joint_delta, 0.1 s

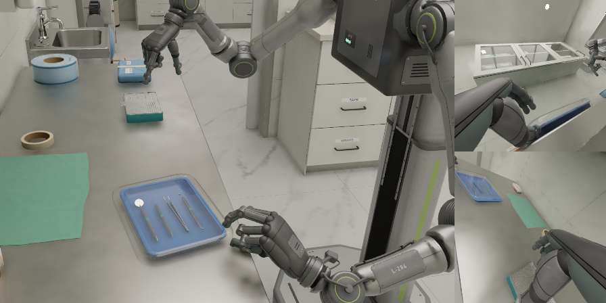R joints 36 27 107 46 -101 -7, 665 -268 155, 0 0 -100, 82 58 0, 84, tips 18 -13 147, 18 124 148, 7 52 89, -12 48 79, -26 46 71. L joints -2 36 78 -17 55 58, 582 420 42, 77 -58 -27, -21 17 -96, 33, tips 18 -29 148, 28 -80 149, 7 -80 149, -12 -48 78, -25 -46 71. Torso joints 809. Camera 791 1208 666, -20 -86 -47, -98 21 3

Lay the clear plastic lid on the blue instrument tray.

Rt500500500i500499500m500500500r500500500l501500500 L499514482515518497501t500500500i500500500m500501500r500500500l500500500
